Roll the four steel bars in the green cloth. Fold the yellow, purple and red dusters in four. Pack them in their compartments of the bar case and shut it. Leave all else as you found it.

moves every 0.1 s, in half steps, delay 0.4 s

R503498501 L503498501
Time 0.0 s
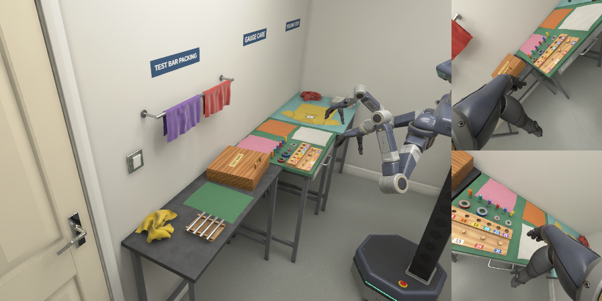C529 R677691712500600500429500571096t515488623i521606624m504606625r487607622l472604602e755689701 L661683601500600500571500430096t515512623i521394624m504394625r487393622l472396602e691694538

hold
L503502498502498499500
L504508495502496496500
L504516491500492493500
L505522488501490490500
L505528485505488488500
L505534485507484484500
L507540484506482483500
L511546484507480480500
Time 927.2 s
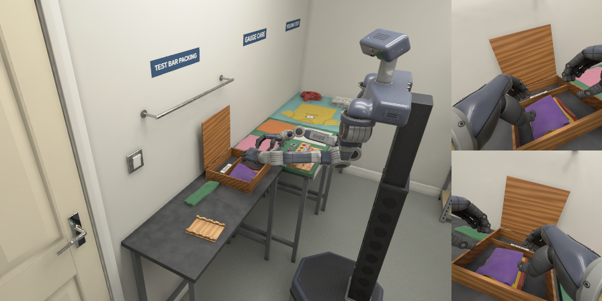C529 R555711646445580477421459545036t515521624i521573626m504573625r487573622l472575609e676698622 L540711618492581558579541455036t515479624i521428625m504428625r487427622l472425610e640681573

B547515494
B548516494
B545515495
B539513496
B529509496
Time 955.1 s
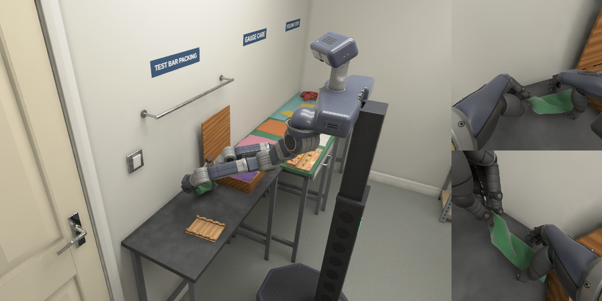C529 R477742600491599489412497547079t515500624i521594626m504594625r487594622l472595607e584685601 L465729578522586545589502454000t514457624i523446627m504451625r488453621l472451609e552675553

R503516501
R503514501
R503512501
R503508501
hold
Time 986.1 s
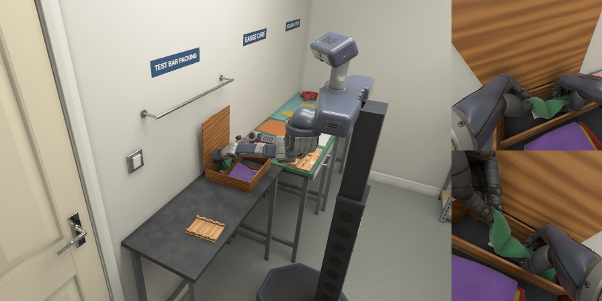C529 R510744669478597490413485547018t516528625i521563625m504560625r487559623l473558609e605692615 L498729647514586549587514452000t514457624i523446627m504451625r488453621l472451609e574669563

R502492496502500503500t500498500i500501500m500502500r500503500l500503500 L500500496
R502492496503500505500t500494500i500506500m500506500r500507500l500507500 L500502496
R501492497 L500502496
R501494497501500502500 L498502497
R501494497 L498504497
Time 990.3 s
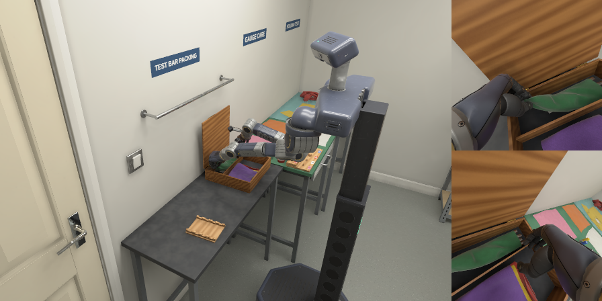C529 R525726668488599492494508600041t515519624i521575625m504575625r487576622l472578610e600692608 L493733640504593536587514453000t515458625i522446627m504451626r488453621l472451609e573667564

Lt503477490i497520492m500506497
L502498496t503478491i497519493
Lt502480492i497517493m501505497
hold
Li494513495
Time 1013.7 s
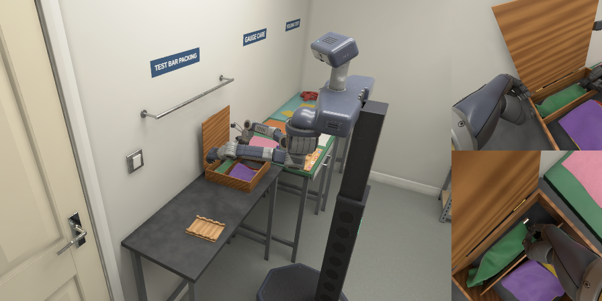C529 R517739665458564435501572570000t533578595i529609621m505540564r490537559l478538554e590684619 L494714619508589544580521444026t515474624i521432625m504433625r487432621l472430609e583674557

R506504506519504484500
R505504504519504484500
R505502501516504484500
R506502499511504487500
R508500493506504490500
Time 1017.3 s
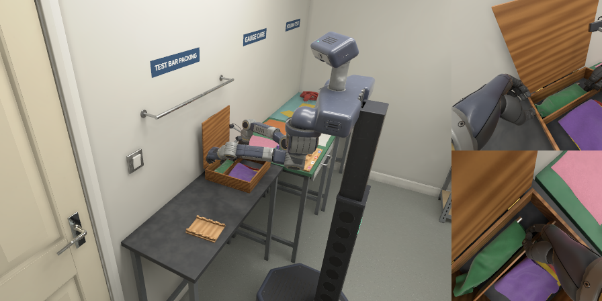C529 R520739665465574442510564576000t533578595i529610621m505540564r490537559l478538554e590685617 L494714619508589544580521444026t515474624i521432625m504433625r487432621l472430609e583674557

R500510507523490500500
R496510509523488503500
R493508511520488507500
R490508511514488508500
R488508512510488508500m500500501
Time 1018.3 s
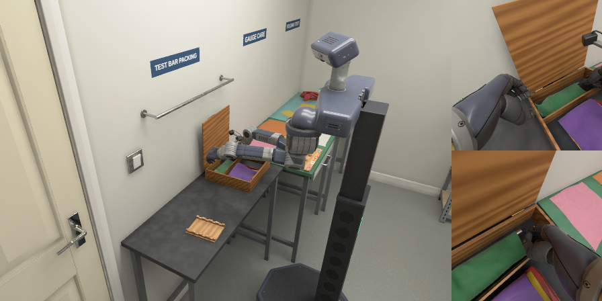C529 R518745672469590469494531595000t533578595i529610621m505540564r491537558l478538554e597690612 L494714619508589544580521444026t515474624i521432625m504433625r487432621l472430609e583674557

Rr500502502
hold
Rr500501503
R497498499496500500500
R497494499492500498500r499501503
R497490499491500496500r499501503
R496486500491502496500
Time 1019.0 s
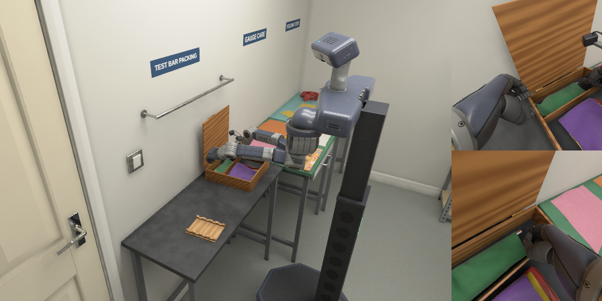C529 R518745673468590470492529595000t533578595i529610621m505540564r490538557l478538554e597690612 L494714618508589544580521444026t515474624i521432625m504433625r487432621l472430609e583674557

R496488500488502495500
R497490499486504496500r501500500
R496494500488504495500r501499499
R489498502489502497500
R484500505492502498500r500499499
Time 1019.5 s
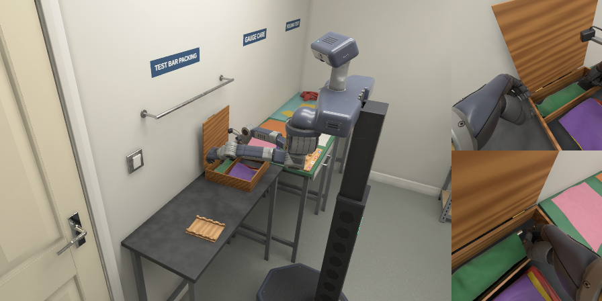C529 R517743673470589465495535593000t533578595i529610621m505540564r489539561l478538554e594688613 L494714619508589544580521444026t515474624i521432625m504433625r487432621l472430609e583674557

R482500506494502497500r500500499
R489498502493502500500
R498496497493500504500
R500494493491500508500
R499494491488500507500
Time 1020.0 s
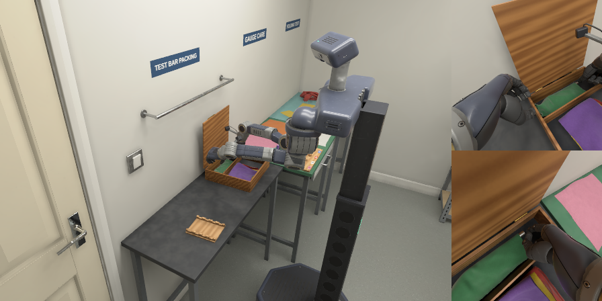C529 R514743674472586457499545589000t533578595i529610621m505540564r490538560l478538554e589684618 L494714619508589544580521444026t515474624i521432625m504433625r487432621l472430609e583674557

R499494491486500508500
R498494492486500508500
R498494492486498508500
R499494491486498508500
R499494491486500508500
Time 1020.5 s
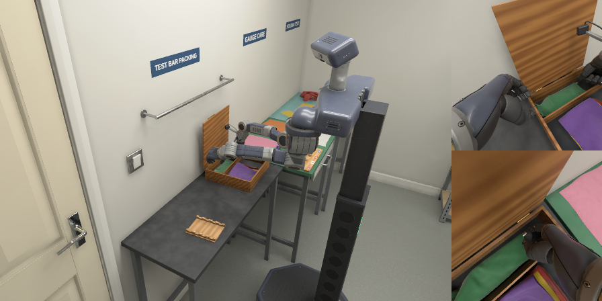C529 R513742673468580449497553585000t533578595i529610621m505540564r490538559l478538554e587681621 L494714619508589544580521444026t515474624i521432625m504433625r487432621l472430609e583674557

R499494491486500508500
R498494492484500509500
R498496489486500508500
R498496489488500507500
R498496489491498505500
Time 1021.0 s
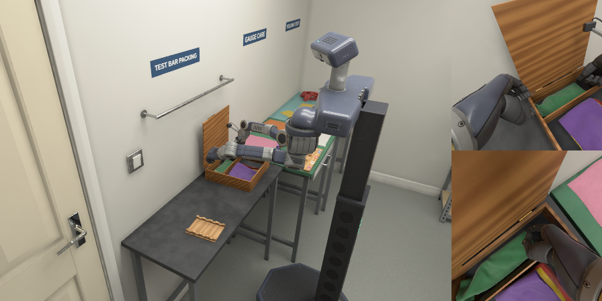C529 R512740671463570439492564577000t533578595i529610621m505540564r490538559l478538554e586680623 L494714619508589544580521444026t515474624i521432625m504433625r487432621l472430609e583674557

R497496490496500505500
R497496490
R499498491500500500500i500499501
hold
hold
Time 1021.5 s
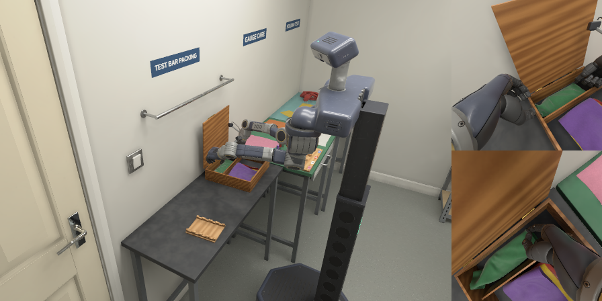C529 R511739669459560431487571569000t533578595i529610621m505540564r490538559l478538554e585678625 L494714619508589544580521444026t515474624i521432625m504433625r487432621l472430609e583674557

hold
hold
hold
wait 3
Ri499499500
hold
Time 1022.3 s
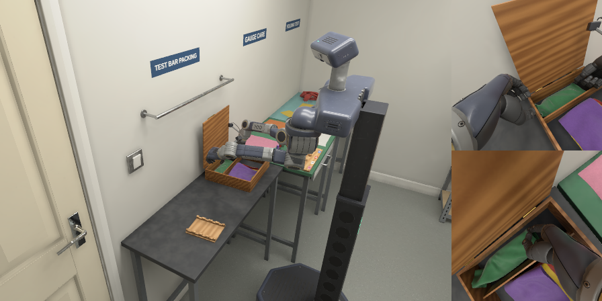C529 R510739668459560431487571569000t533578595i529610622m505540564r490538559l478538554e586679624 L494714619508589544580521444026t515474624i521432625m504433625r487432621l472430609e583674557

Ri500500499
hold
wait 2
R503496501505500497500 L495490491505500497500
R505496504510500494500 L486482485510500494500
R507498508514500492500 L477474476514500492500
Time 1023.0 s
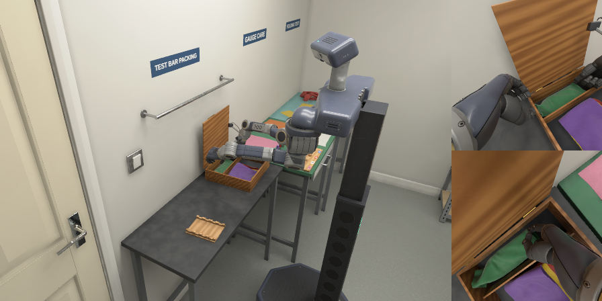C529 R510739668459560431487571569000t533578595i528610621m505540564r490538559l478538554e586679624 L494714619508589544580521444026t515474624i521432625m504433625r487432621l472430609e583674557

R508498509518502492500 L470468473520502491500
R509496511523502489500 L467464471523502489500e456490512
R511492507525500488500 L466462469524502486500
R513474502522500490500 L467462471526502485500
R514454492518502492500 L470464476527502487500
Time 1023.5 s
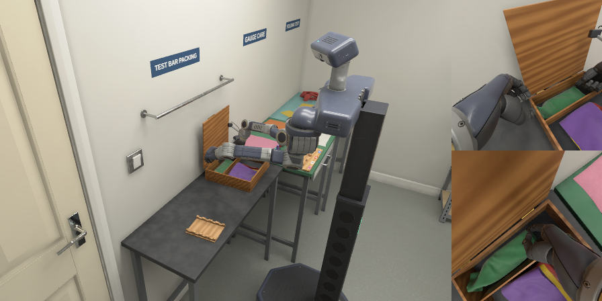C529 R511739669461565435490567574000t533578595i529610621m505540564r490538559l478538554e586679623 L491710616511586550581521445026t515474624i521432625m504433625r487432621l472430609e580675557

R505448474511504496500 L473466481527502487500
R496454458502504496500 L475468485524502486500
R487460443496504498500i500500501 L477470493524500486500
R480466435495504499500 L481472499524496486500
R478476434495504499500 L485474502523490484500
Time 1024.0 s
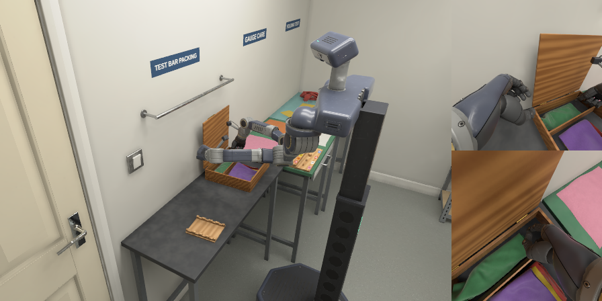C529 R514735672467581451497551586000t533578595i529610621m505540564r490538559l478538554e589683618 L482700610522570568583524449026t515474624i521432625m504433625r487432621l472430609e568672560

R475484438496504498500 L486474504521488485500e492480514
R475490438496504498500 L488474503520486486500
R473492439496504498500 L486476504520486483500
R471496438495502499500 L487478505520486483500
R468496438495502499500 L487478505521486485500
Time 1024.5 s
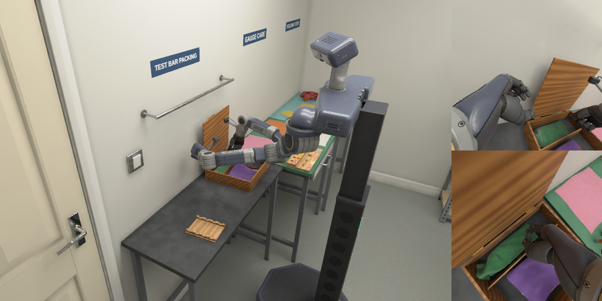C529 R510725657467581451502552585000t533578595i529610622m505540564r490538559l478538554e589686611 L476692609528549582587523457026t515474624i521432625m504433625r487432621l472430609e560669561

R469496439496504498500 L487478505521486485500
R472496440496504498500 L487480505519486484500
R474498441496502498500 L490482506519486484500
R475500442497502499500 L490482506521486485500
R478508450 L490486506520488486500e497480511
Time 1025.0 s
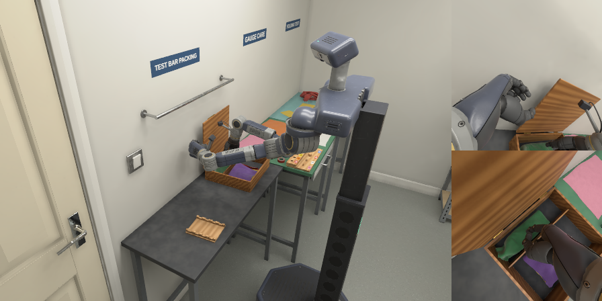C529 R502724641467580449506555583000t533578595i529610622m505540564r490538559l478538554e586685606 L472684612522528593595517472026t515474624i521432625m504433625r487432621l472430609e560664565

R482520457 L490488506516490488500e494480510
R487524466 L491490505513492490500
R492524475 L495494503509492492500
R498526485
R501530490
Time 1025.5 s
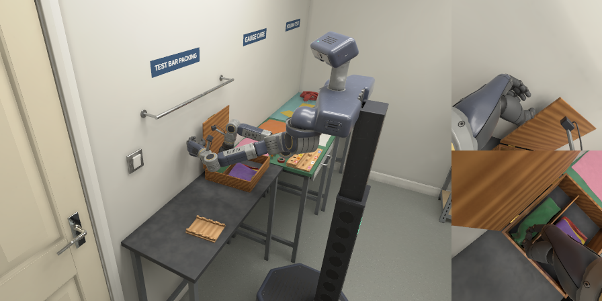C529 R495724625467579448509557582000t533578595i529610622m505540564r490538559l478538554e583684602 L468679614513507599599507487026t515474624i521432625m504433625r487432621l472430609e561660568

R500530496 L502498499500500500500
R502530499
R503526501
R503522501
R504516502
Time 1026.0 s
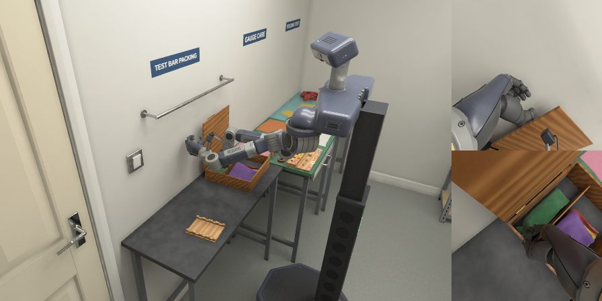C529 R493733619467579448509557582000t533578595i529610622m505540564r490538559l478538554e583684600 L466678615508500600600502492026t515474624i521432625m504433625r487432621l472430609e562658569

R506510506
R510506508
R509504511
R509500511
R509496511
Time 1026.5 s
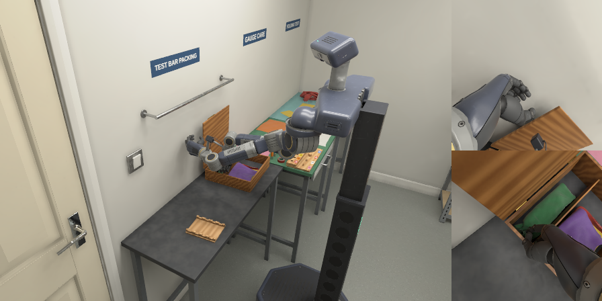C529 R493739620467579448509557582000t533578594i529610622m505540564r490538559l478538554e583684600 L466678615508500600600502492026t515474624i521432625m504433625r487432621l472430609e562658569

R508490509
R506482506
R505470504
R504460502
R504454502
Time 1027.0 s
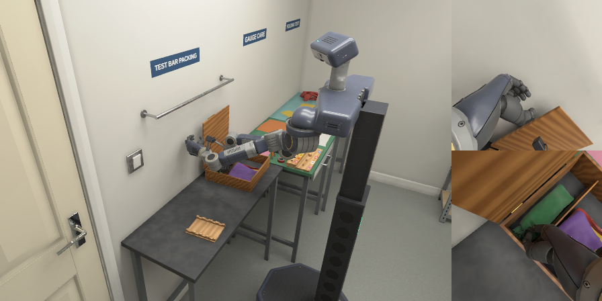C529 R494740623467579448509557582000t533578594i529610622m505540564r490538559l478538554e585685601 L466678615508500600600502492026t515474624i521432625m504433625r487432621l472430609e562658569

R504452502
R505454504
R505462504
R504478502
R503492501
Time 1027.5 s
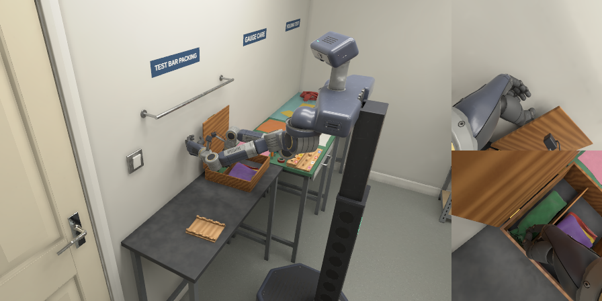C529 R495731624467579448509557582000t533578594i529610622m505540564r490538559l478538554e584685601 L466678615508500600600502492026t515474624i521432625m504433625r487432621l472430609e562658569

hold
hold
hold
hold
R502498499 L503498498
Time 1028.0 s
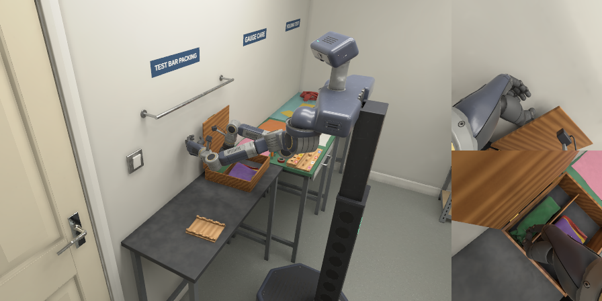C529 R496724626467579448509557582000t533578594i529610622m505540564r490538559l478538554e583684602 L466678615508500600600502492026t515474624i521432625m504433625r487432621l472430609e562658569

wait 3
R504498502503498498500 L502498499
R505498504508494498500
R509496507513490499500
R511494507518488499500
R512492509521486497500
R514490508522484498500
R516488507522484498500
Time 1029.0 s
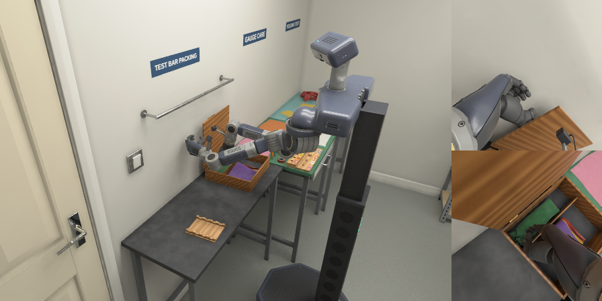C529 R497724627469581451507554584000t533578594i529610622m505540564r490538559l478538554e583684602 L466678615508500600600502492026t515474624i521432625m504433625r487432621l472430609e562658569

R517486509524484497500
R518486508524484497500
R520484507524484497500
R521482504523484496500 L503498501
R521480504521484497500 L503498505
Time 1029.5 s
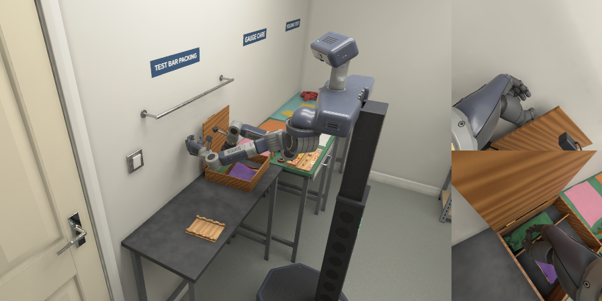C529 R500721630477590464495536593000t533578594i529610622m505540564r490538559l478538554e587686602 L466677615508500600600502492026t515474624i521432625m504433625r487432621l472430609e562657569

R523480503522484498500 L504498511
R523478503524484497500 L505498513499500498500
R524476505524484497500 L506498515
R525476504524484497500 L506498518
R526476501522484498500 L506498518501500497500
